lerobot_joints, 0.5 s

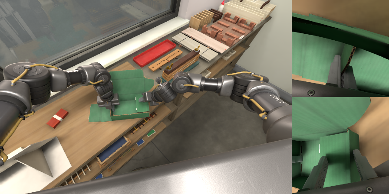R joints 55 31 -84 100 -40 -37 129, 534 -87 81, 41 39 -82, 12 -92 -38, 50. L joints 75 6 -114 65 -62 0 149, 537 111 27, -5 0 -100, -3 -100 0, 2. Torso joints 851. Base. Head -11 56. Camera 117 -14 735, 55 -10 -83, -18 -98 0
{"right_j1.pos": 54.9, "right_j2.pos": 31.5, "right_j3.pos": -83.8, "right_j4.pos": 100.3, "right_j5.pos": -40.2, "right_j6.pos": -37.1, "right_j7.pos": 128.7, "right_grip.pos": 45, "left_j1.pos": 75.2, "left_j2.pos": 6.5, "left_j3.pos": -114.3, "left_j4.pos": 64.9, "left_j5.pos": -62.1, "left_j6.pos": -0.2, "left_j7.pos": 149.3, "left_grip.pos": 2, "t1.pos": 851.3, "forward.pos": 0.0, "left.pos": 0.0, "turn_left.pos": 0.0, "pan.pos": -10.6, "tilt.pos": 55.9}

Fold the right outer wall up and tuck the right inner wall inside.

{"right_j1.pos": 52.7, "right_j2.pos": 16.5, "right_j3.pos": -83.3, "right_j4.pos": 94.5, "right_j5.pos": -61.7, "right_j6.pos": -71.7, "right_j7.pos": 146.2, "right_grip.pos": 45, "left_j1.pos": 74.4, "left_j2.pos": 5.6, "left_j3.pos": -114.8, "left_j4.pos": 62.3, "left_j5.pos": -62.0, "left_j6.pos": 1.3, "left_j7.pos": 148.1, "left_grip.pos": 0, "t1.pos": 851.6, "forward.pos": 0.0, "left.pos": 0.0, "turn_left.pos": 0.0, "pan.pos": -10.6, "tilt.pos": 55.9}
